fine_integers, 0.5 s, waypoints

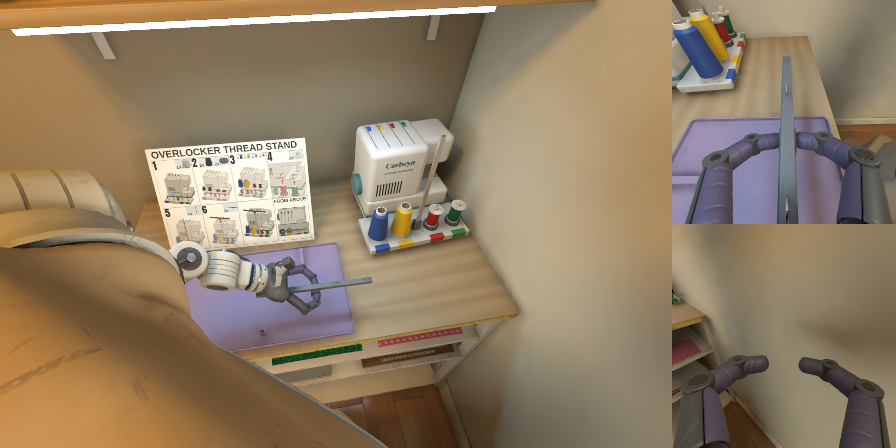R 248 -422 130, 97 0 -26, 0 -100 0, 30, tips 0 -24 130, 0 23 130. L 307 323 84, 65 -50 -58, -61 -79 0, 11, tips 0 18 129, 0 -10 130. Base. Head 42 49. Camera 70 53 728, 49 45 -75, 67 -74 0
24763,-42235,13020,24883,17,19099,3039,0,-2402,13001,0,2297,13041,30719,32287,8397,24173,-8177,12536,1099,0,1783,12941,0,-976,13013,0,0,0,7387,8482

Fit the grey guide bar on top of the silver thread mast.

24739,-42193,13048,24855,24,19123,2996,0,-2416,13064,0,2234,13095,44609,31374,19527,23820,-8114,12509,0,0,307,12069,0,1323,11315,13,-11,0,7382,8483
